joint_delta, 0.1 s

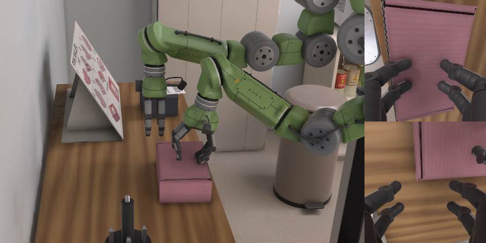R joints -8 -7 83 30 56 -132 -32, 532 -99 121, 0 13 -99, 0 99 13, 69, tips 19 -42 147, 18 43 147, -18 42 147, -18 -42 147. L joints -32 -27 66 76 39 -129 -103, 440 11 90, 24 0 -97, 97 1 24, 40, tips 19 28 147, 18 -28 146, -18 -28 146, -18 28 147. Torso joints 689. Base. Camera 595 1362 866, -9 -89 -45, -100 8 3

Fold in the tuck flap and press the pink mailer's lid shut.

R506350592583488481500501t500500500i500500500m500500500r500500500 L500501487504488517490501t500500500i500500500m500499500r500501500 B500500500
